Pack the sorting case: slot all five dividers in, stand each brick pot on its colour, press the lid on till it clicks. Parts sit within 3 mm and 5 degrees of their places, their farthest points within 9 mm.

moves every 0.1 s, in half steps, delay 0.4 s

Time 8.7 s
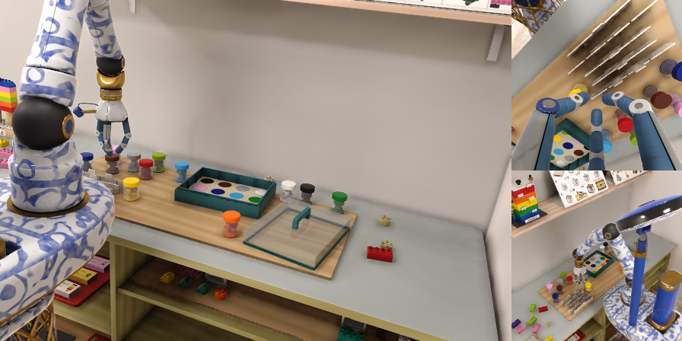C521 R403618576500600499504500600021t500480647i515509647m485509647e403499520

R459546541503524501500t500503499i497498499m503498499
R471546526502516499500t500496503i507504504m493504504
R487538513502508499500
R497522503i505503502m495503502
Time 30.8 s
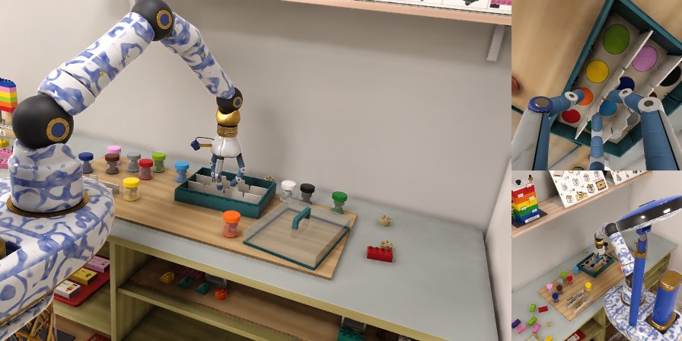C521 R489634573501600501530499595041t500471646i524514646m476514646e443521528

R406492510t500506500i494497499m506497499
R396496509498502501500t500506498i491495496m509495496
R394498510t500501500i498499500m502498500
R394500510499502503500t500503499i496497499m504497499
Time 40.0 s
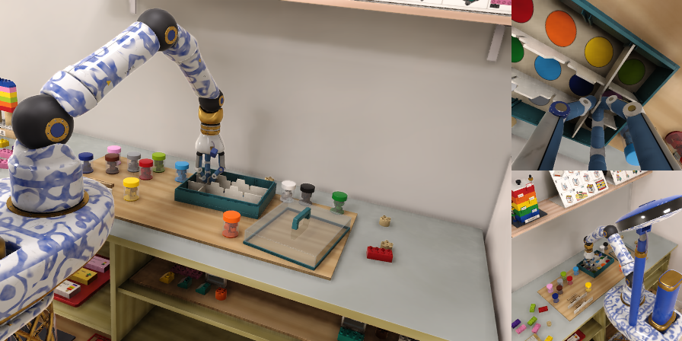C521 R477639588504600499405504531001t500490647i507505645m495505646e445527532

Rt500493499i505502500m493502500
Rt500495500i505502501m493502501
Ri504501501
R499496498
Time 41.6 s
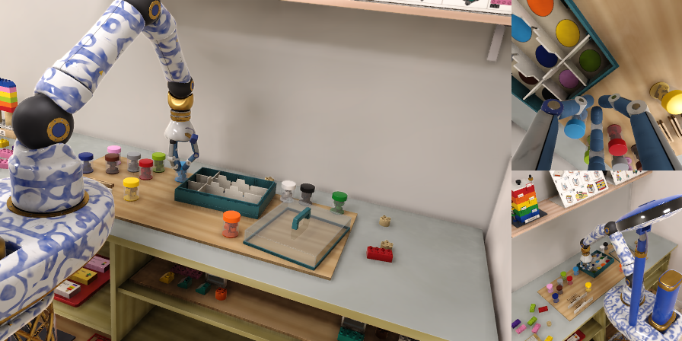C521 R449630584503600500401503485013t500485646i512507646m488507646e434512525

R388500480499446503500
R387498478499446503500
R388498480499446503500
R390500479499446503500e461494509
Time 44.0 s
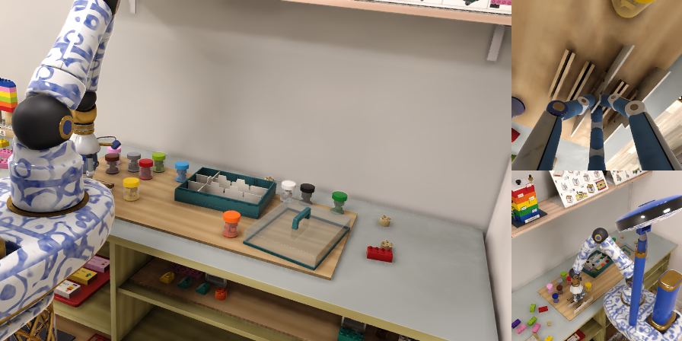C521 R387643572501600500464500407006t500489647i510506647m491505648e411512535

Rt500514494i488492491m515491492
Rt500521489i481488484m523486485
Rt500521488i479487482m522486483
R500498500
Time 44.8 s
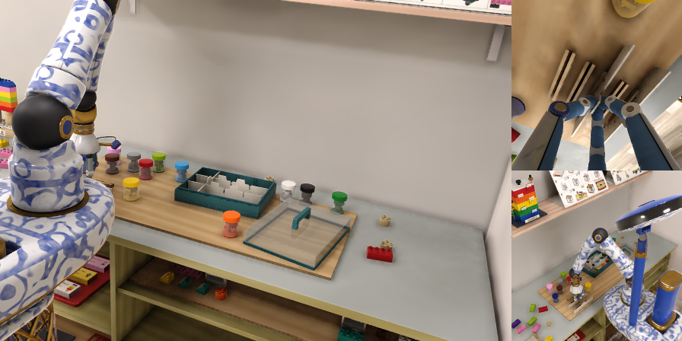C521 R387643572501600500464500407000t500491647i506504646m495504646e411512535

R509418501500504500500
R522412503500510500500
R557440506499522498500
R590476510497536499500
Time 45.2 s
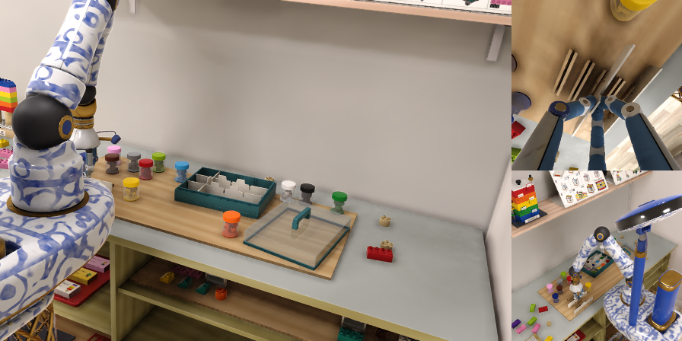C521 R387635572501600500464500407000t500491647i506504646m495504646e413508530

R607496513498544501500
R609500512498546501500
R609502512499546498500
R610502514499546498500
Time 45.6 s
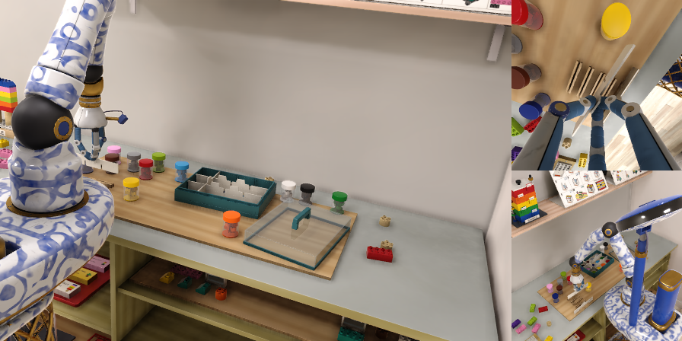C521 R398622573501600500450500414000t500491647i506504646m495504646e417502520

R609500512499546498500
R611500512499544498500
R609500512499544498500
R609500512499544498500
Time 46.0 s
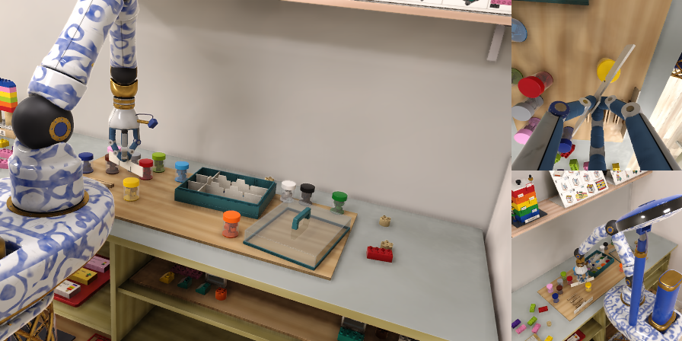C521 R421622576501600498424499435000t500491646i506504646m495504646e425503519

R609500510497544499500e529522511
R609500512499544496500e528526514
R608500515499546496500
R609500512499546498500
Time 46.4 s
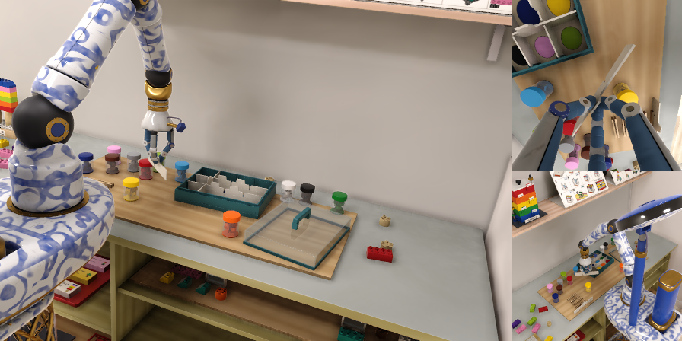C521 R444622578500600497407499463000t500491646i506504646m495504646e434507519

R609500512499544498500
R609502510499544498500
R601502511499542498500
R592506510499538498500
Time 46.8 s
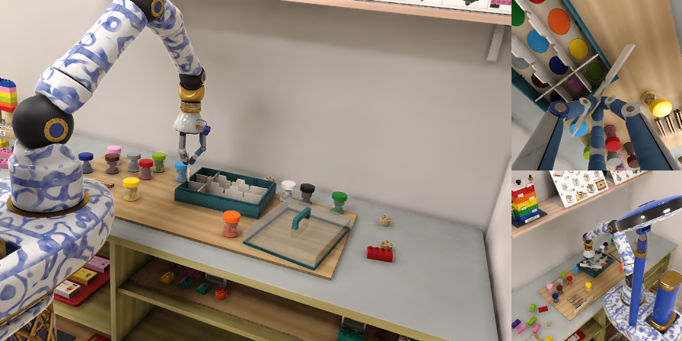C521 R467622581500600496400500495000t500491646i506504646m495504646e441513522

R559518508499524498500
R527528504501510497500
R504520501
hold
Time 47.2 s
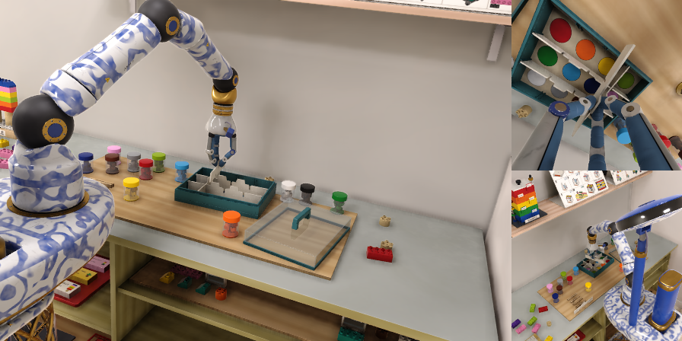C521 R488623583499600495403500526000t500491646i506504646m495504646e449523525

R500500500
hold
hold
R500508500501500497500
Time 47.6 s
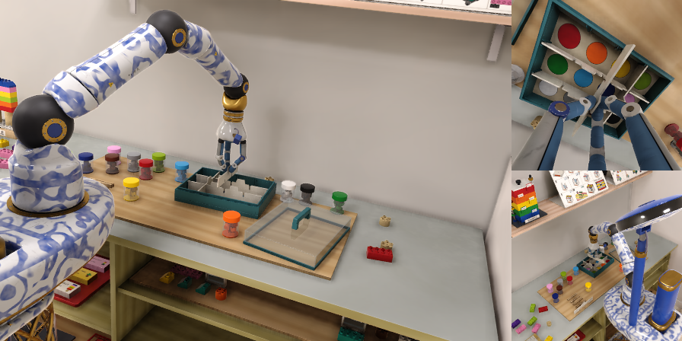C521 R492627583500600496405501530000t500491646i506504646m495504646e451527527

R500516500503500495500
R498516501
R498510501
R500508500
R501508502498502501500
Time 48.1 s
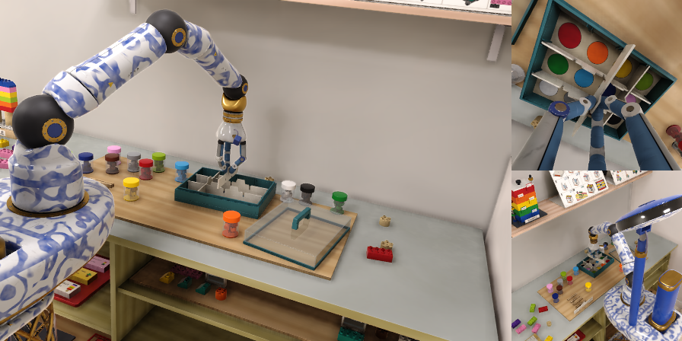C521 R492629584502600497405502530000t500491646i506504646m495504646e451527527

R501508502
R501506502502500499500
R500506500504498499500
R499506498506500498500
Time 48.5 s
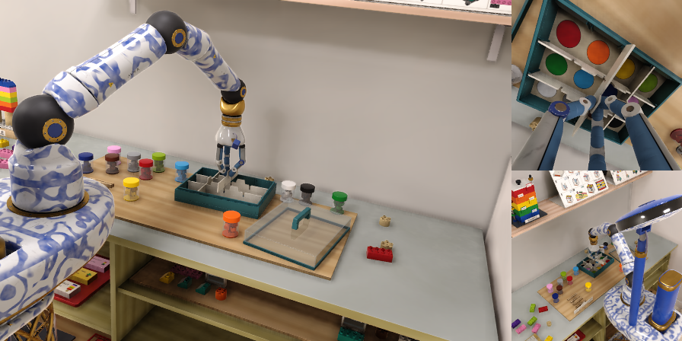C521 R492631584502600496405503530000t500491646i506504646m495504646e451528528

R499510498506500498500
R499512498506500498500
hold
hold
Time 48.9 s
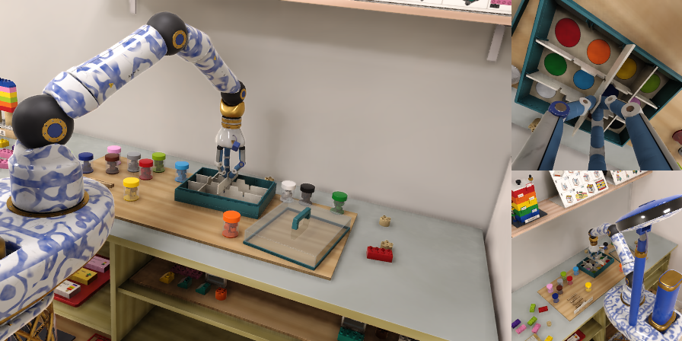C521 R492632584503600498405503530000t500491646i506504646m495504646e451528527

R500502500
hold
hold
R500510500
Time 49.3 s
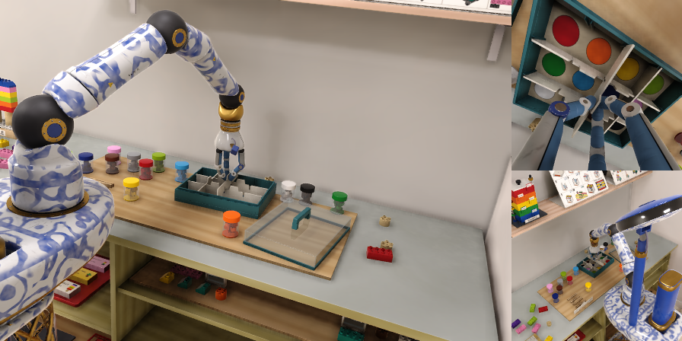C521 R492634584503600501405503530000t500491646i506504646m495504646e452527526

R499518498
R500522500
R500524500
R499524498
R499522498t500515492i483490488m517489488
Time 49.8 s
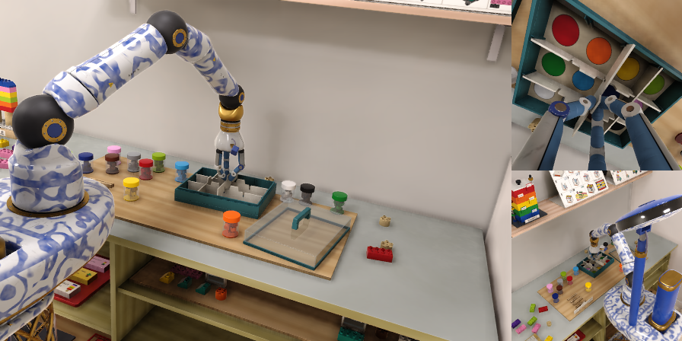C521 R492635584504600501405503530000t500491646i506504646m495504646e452528527

R499512498t500505498i494496497m506496497
R500502500t500499500i501500500m499500500
R498500501t500499500i501500500m499500500
Rt500498499i501501499m498501499
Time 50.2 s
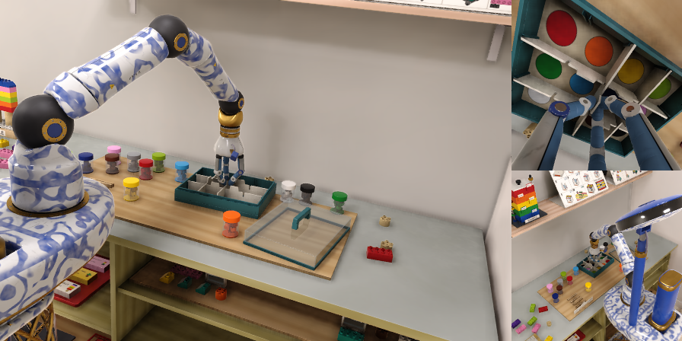C521 R492639584504600501405503530000t500491646i506504646m495504646e453530528

R498500501t500498499i501501499
Rt500495500i505503500m494503500
Rt500493500i508504500m491504501
Rt500495500i510504500m489505501
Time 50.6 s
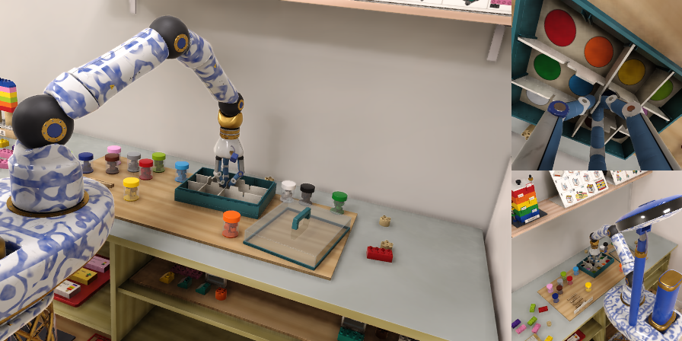C521 R492639584504600501405503530003t500489647i507505647m494505646e453530528

Rt500498500i511505502m487505503
R498496501i513504503m486505503
R498482501t500501500i514504504m485505504
R496468499498498501500t500502500i508502504m491502504
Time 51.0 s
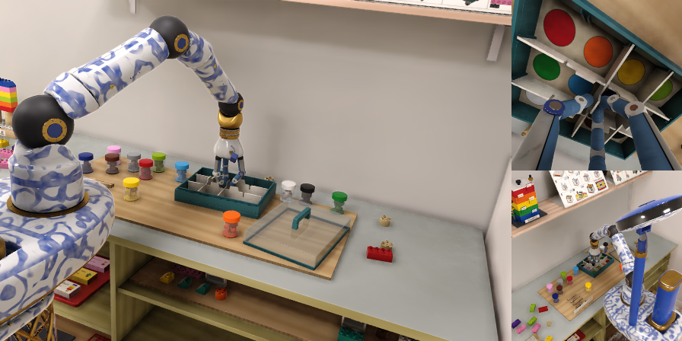C521 R492639584503600501405503530009t500483647i508506644m493506644e453530528

R477458495500490500500t500504498i497498499m503497499
R451458487500482500500t500510495i484492493m516491493
R422472480498470501500t500515492i477488487m524487487
R400488478498460501500t500497501i502502501m498502501
